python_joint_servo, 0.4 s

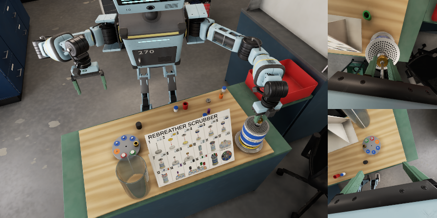R joints 132 65 -77 119 97 -100 46, 455 -309 375, 25 3 -97, 14 -99 0, 110. L joints 116 46 -81 53 85 -96 -166, 622 468 232, -1 0 -100, -14 99 0, 29. Torso joints 397. Base. Camera 1186 -2 1084, -63 2 -78, 9 100 -5
right.servo_j([2.297, 1.142, -1.342, 2.078, 1.693, -1.737, 0.808])
right.gripper.move(0.110)
left.servo_j([2.020, 0.811, -1.420, 0.929, 1.479, -1.668, -2.893])
left.gripper.move(0.029)
torso.move(0.397)
base.move(0.000, 0.000, 0.000)

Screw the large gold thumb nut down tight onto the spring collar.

left.servo_j([2.007, 0.810, -1.391, 0.927, 1.462, -1.677, -2.498])
left.gripper.move(0.044)
